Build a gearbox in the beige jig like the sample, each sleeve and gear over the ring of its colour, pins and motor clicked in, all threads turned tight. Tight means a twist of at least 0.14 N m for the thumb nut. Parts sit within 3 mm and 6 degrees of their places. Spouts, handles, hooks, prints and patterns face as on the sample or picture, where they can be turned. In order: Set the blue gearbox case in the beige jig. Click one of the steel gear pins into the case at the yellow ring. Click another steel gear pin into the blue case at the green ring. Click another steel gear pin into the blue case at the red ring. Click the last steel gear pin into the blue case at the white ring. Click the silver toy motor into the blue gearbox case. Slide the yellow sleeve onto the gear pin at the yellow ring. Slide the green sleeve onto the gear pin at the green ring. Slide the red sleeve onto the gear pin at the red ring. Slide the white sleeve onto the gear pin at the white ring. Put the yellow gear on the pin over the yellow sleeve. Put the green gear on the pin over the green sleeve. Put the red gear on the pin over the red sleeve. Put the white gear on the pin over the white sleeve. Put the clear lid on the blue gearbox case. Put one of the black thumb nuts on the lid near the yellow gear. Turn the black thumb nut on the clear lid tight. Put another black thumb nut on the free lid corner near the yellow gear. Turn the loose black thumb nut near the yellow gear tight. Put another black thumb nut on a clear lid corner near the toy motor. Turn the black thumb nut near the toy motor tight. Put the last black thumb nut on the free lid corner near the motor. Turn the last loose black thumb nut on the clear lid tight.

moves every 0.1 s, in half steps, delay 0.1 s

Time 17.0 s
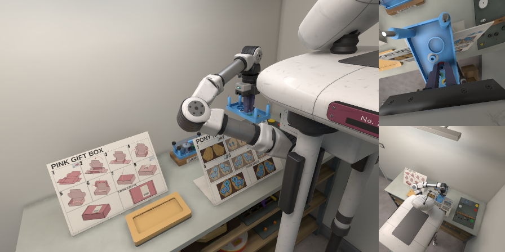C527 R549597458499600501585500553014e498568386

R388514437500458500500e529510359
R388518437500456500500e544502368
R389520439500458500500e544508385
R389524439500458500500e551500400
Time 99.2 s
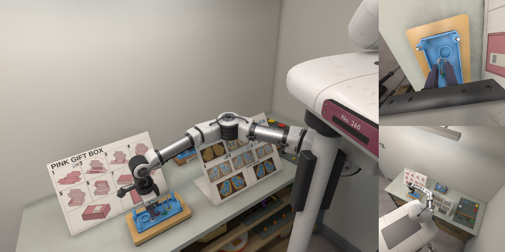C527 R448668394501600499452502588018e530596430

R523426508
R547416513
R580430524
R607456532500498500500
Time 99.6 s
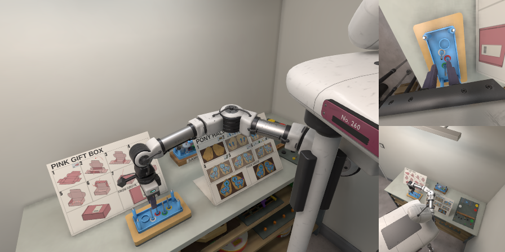C527 R455653396500600499452501588038e538586438

R621476539
R626484540
R628488539
R627490537499498498500
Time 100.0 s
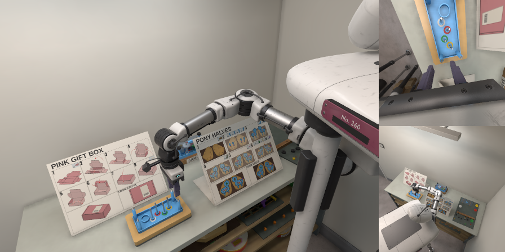C527 R480648404500600499451501587040e558579454

R628492539
R626492540
R626492540
R626492540499498498500
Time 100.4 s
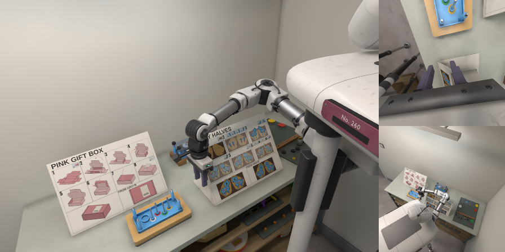C527 R506645412500600499450501587040e583575464

R627492542
R625494542
R625494542
R623494543499498498500
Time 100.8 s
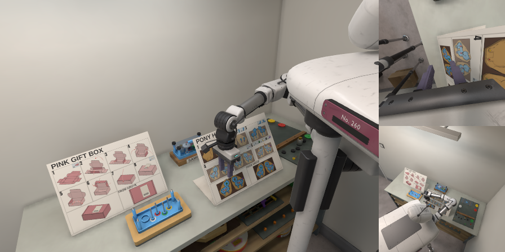C527 R531644420500600499450501586040e612574467

R623496548
R621498553
R617500561e659532445
R613502567e651538431
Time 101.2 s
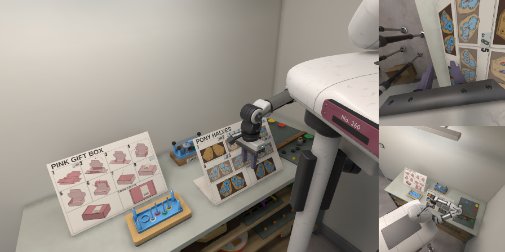C527 R557643431500600499449501586040e646578459

R609506571499498498500
R607508576
R603508582502498499500
R602508585
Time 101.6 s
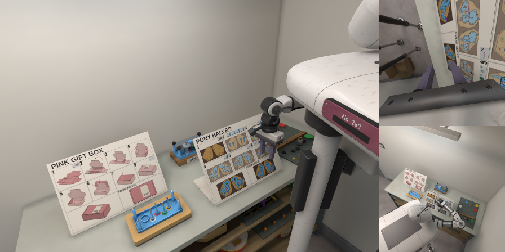C527 R579644445500600498448501585040e672586441

R598510586
R597512589499498498500
R595514590
R594514592
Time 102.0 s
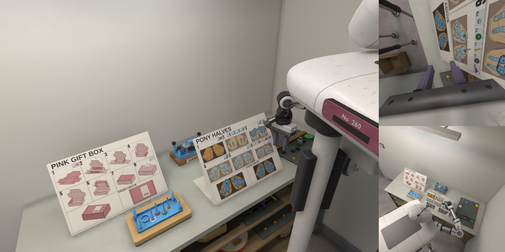C527 R600646463499600498447501585040e684591427

R592516593
R592516593
R593518595502498499500e507522491
R593520595
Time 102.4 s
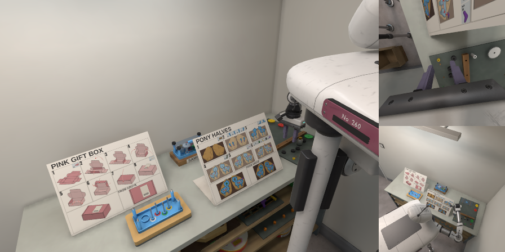C527 R619649482499600498447501585040e687595422

R590524594
R588526593
R583536586502498499500
R572544576
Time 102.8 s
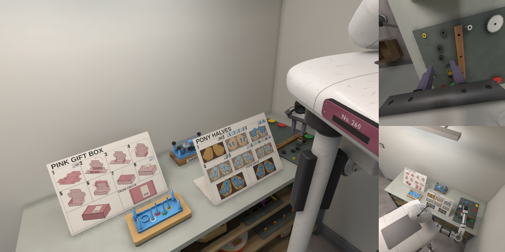C527 R638654501499600499446501584040e686598425

R545546548
R518542523
R501528508
hold
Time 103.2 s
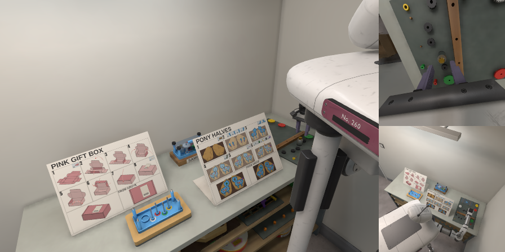C527 R646663509499600499446500584040e684602427

hold
R500500500
hold
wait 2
R497516497
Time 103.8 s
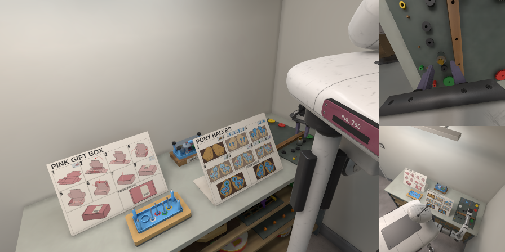C527 R646664509499600499446500584040e684602427

R495532493
R495544493
R497548497
R497542499
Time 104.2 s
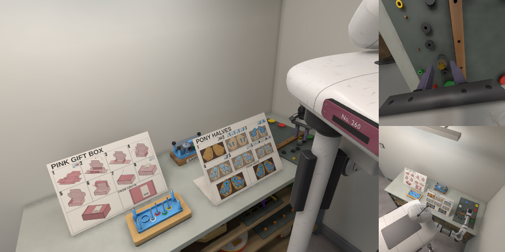C527 R645671508499600499446500584040e684606427

R499528498
R500512500
hold
hold
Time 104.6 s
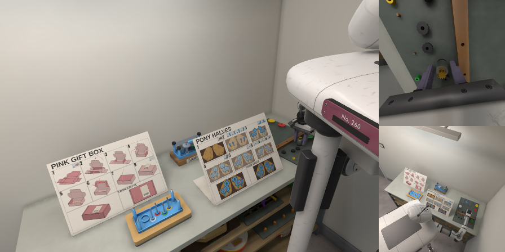C527 R645676508499600499446500584040e684608427

R500500500500500500460
hold
hold
hold
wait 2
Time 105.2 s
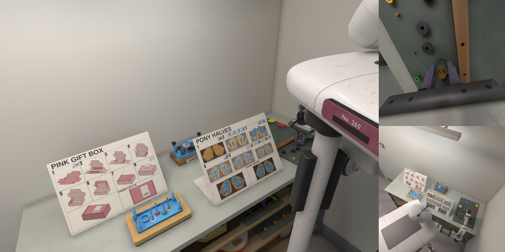C527 R645676508499600499446500584026e684608427

R500498500
R500486500
R500474500
R500466500
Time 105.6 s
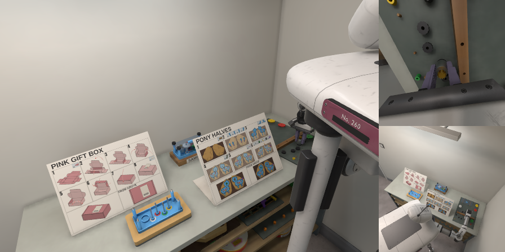C527 R645673508499600499446500584026e684607427

R500468500
R500478500
hold
hold
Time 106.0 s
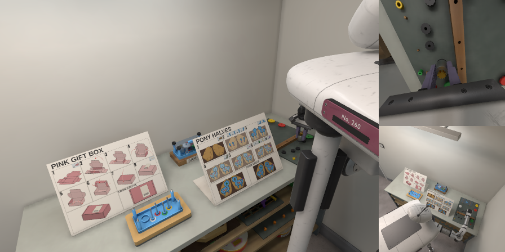C527 R645669508499600499446500584026e684604427

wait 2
R491492480e505504491
R478484455
R458472427
R441466408
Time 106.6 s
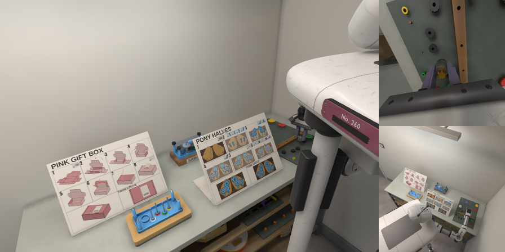C527 R642667502499600500446500584026e687604422

R424466400498502501500
R414468400
R406472403
R401474405
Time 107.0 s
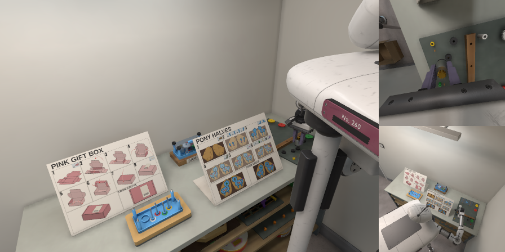C527 R626660482500600500446500584026e689600417

R395478412498502501500
R392480416e474494550
R387482420
R384482423
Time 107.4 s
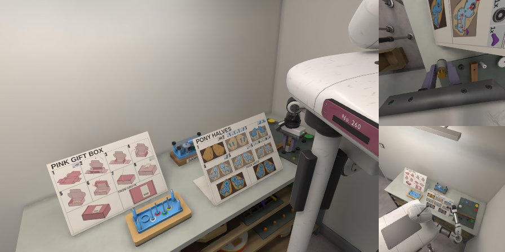C527 R604655464500600499447501585026e684598427

R383486426498502501500
R382488429
R381488431
R380488434
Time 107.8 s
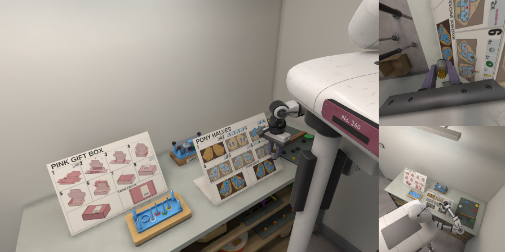C527 R580652449500600499448501585026e667593448

R379490436501502502500
R377490437
R376492438
R376492440
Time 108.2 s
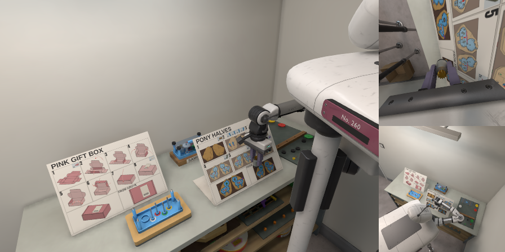C527 R555650435501600499449501586026e636588465

R376492440498502501500e337494537
R376490440
R375492442
R376492444
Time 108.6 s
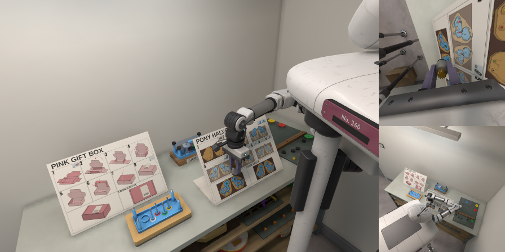C527 R530648423501600499449502586026e602586470

R374492445501502502500
R372492446
R371494448
R371494453
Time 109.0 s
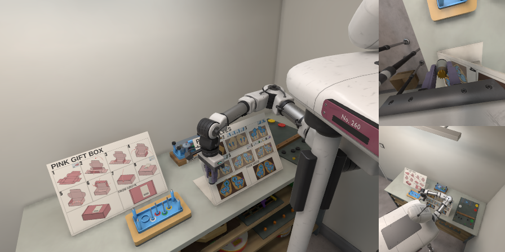C527 R504647411502600499450502587026e573585463

R371496457499502503500
R368496461
R366498466
R364502471
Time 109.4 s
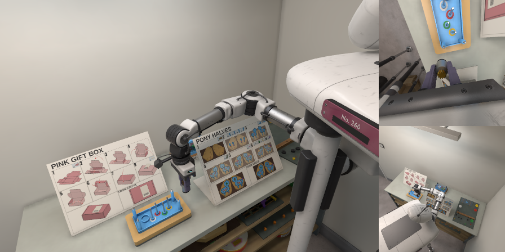C527 R477646401501600498451502587026e549586449

R363506476501502502500
R369516478
R387542481
R412568488
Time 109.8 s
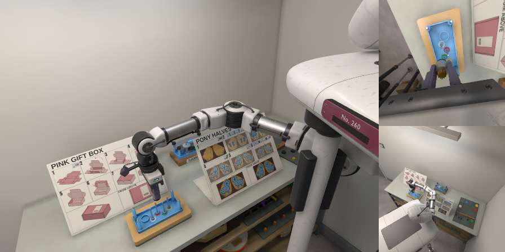C527 R450649395501600498452502588026e531591429

R449578498500500500500
R480570504
R499550507
R502532504501500502500
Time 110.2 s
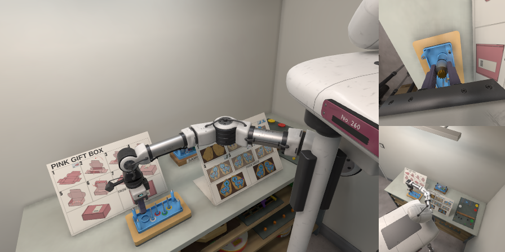C527 R441663394502600498452502588026e526599422

R500520504
R499516503
R501510502
R500506500
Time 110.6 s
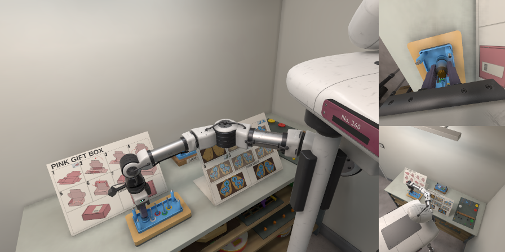C527 R441668394501600498452502588026e526600422

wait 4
R500500500
hold
hold
R502502499
R502506499
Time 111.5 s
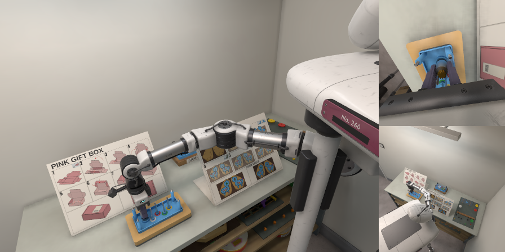C527 R441668394501600499452502588026e526601422

R500508500
R499510498
R499510498
R500510500
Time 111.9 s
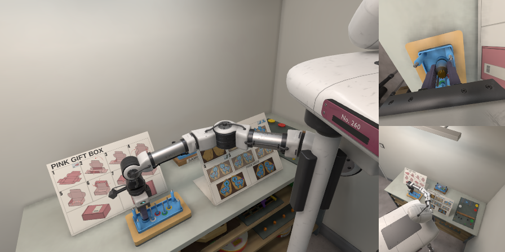C527 R441670394501600499452502588026e526602422

R500510500
R500514500
R500514500
R500516500
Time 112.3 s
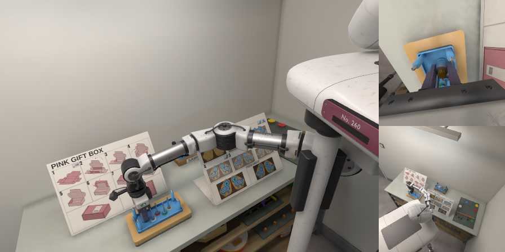C527 R441672394501600499452502588026e526603422

hold
R500512500
R500508500
R500504500
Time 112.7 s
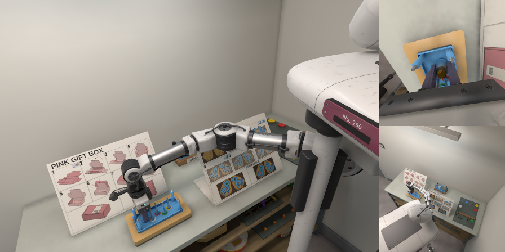C527 R441672394501600499452501588026e526603422

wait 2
R500500500
R500498500
R500496500
R500494500
R500494500
hold
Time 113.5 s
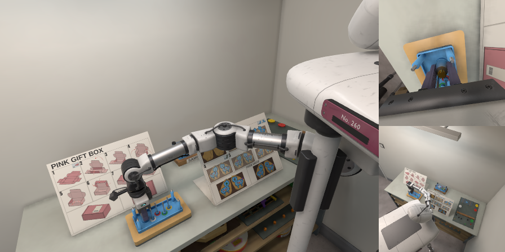C527 R441672394501600498452502588026e526602422

hold
R500502500
R500504500500500500511
hold
hold
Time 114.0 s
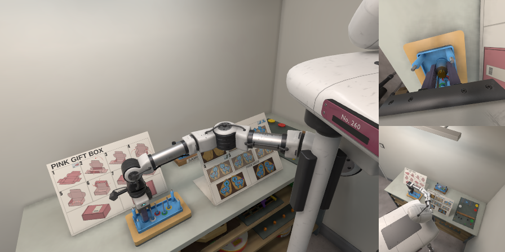C527 R441672394501600498452502588026e526602422

hold
R500498500
R500476500
R502450499500500500488
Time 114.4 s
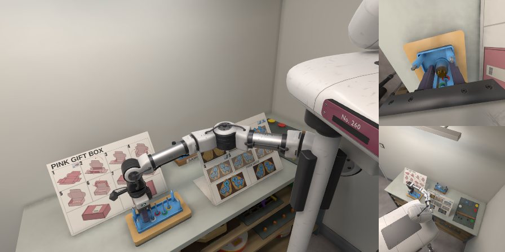C527 R441672394501600498452502588037e526602422

R508420503
R520406507
R553420517
R585446527
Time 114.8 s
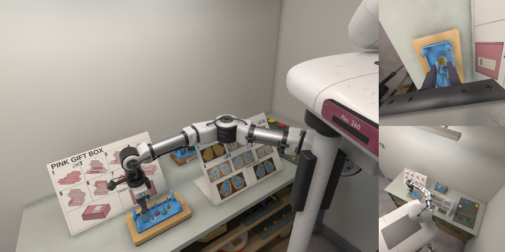C527 R444655395500600498452502588025e530592429

R606468535
R611476535500498500500e580482590
R613484534
R613486534499498498500
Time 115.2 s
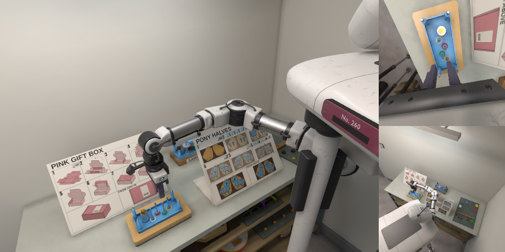C527 R465648401500600499451501587025e547587448

R613490534
R613490534
R613492534499498498500
R611492535
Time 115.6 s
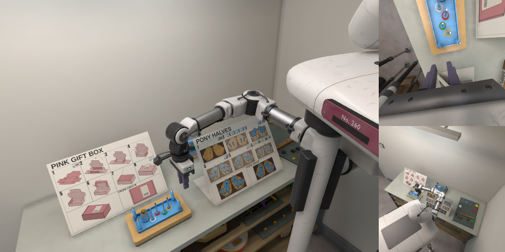C527 R488645409500600499451501587025e567584460

R611494535
R612496537
R613498536499498498500
R612500537e619506523
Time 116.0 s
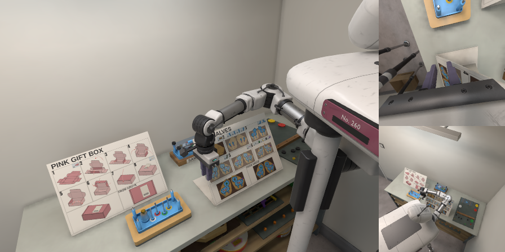C527 R511644416500600499450501587025e589583468

R610500538e622512515
R610502538
R611506540500498500500
R611510540
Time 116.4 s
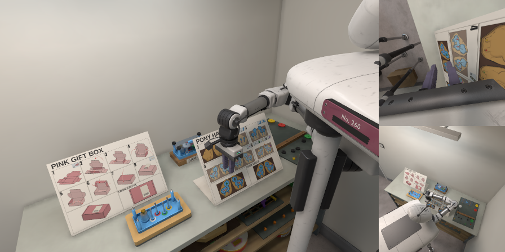C527 R534644424500600499449501586025e617585469

R608512543
R607514546501498497500
R604514549
R602516550e632530437
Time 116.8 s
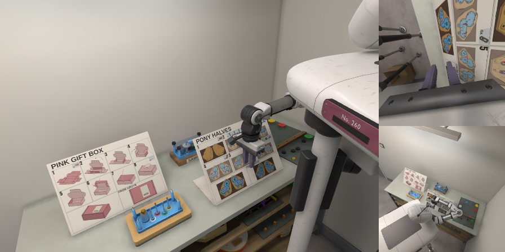C527 R557646433499600499448500585025e646589462

R600518555e625538427
R599520558
R598520560499498498500
R596520561
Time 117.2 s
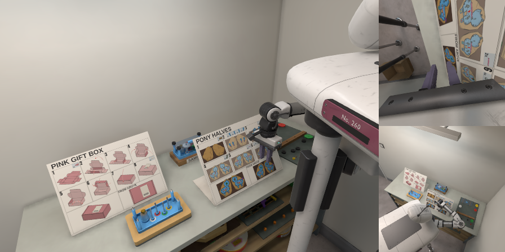C527 R578650445499600499448501585025e671597445

R595520564
R593522565
R593524565502498499500
R591526565
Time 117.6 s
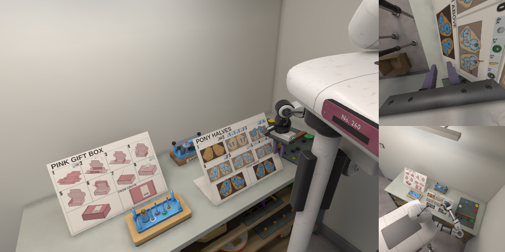C527 R597655458499600498447501585025e684601427

R591528565
R588534564e522524454
R582544560499498498500
R572550552
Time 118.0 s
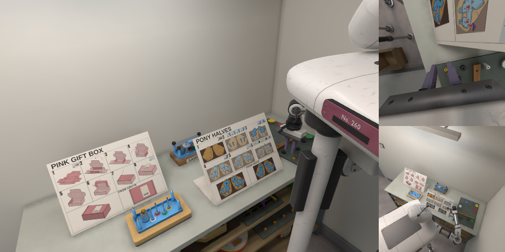C527 R616661471499600499446500584025e689605417

R545550533
R516544513
R501526502
R500510500
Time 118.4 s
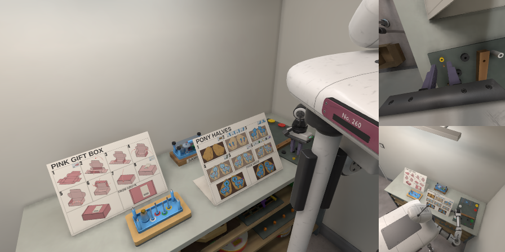C527 R624671477499600498445501584025e690609415

hold
R500500500
hold
hold
R497516499
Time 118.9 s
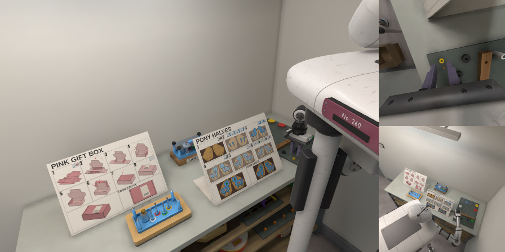C527 R624672477500600499445501584025e690609415

R495534498
R497538497
R497530499
R499516498
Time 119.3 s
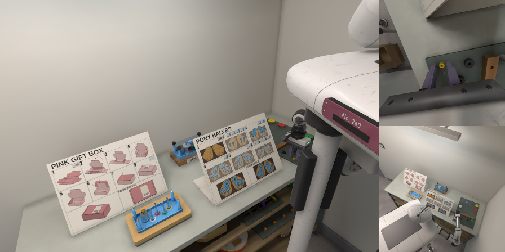C527 R624679476500600499446501584025e689612416

hold
hold
R500498500500500500475
hold
R500500500
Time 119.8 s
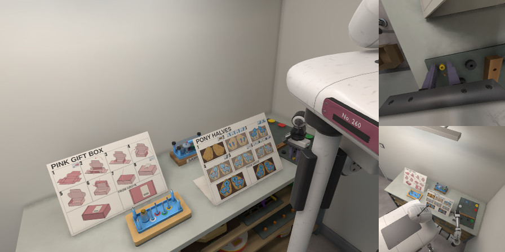C527 R623679476500600499445501584025e689612415

hold
hold
hold
R500498500
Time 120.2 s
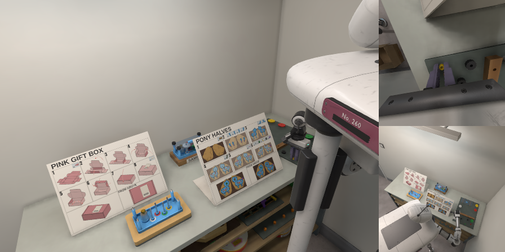C527 R623679476500600499445501584012e689612415

R500488500
R500476500
R501470502e502494499
R501472502e502494499
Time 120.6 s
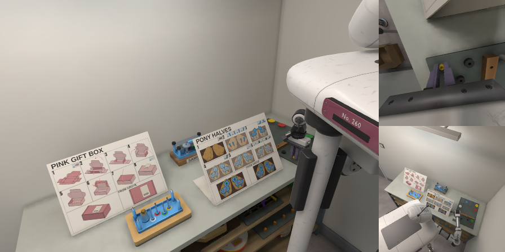C527 R624675476500600499445501584012e690610415

R500484500
hold
hold
hold
R485490485
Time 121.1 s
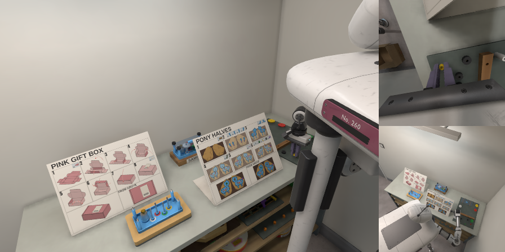C527 R624673476500600499445501584012e690610415

R466478471
R445466454
R432460442
R421458438500502500500
